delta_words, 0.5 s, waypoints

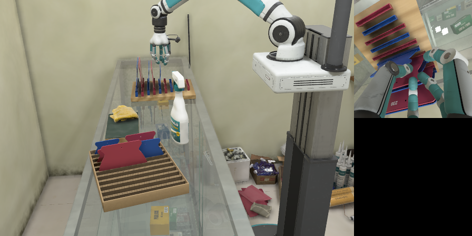R -99 493 1891, -2 100 2, -96 -1 -28, 16, tips 0 -14 147, 42 -14 147, 10 14 147, -10 14 147, -42 -14 147. Base. Camera 696, -1 40 92, 100 2 0

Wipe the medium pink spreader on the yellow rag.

R left 31 up 7 near 187 tipnear 4 ccw 23 tipright 7i500500500m500500500r500500500l500500500 B500500500
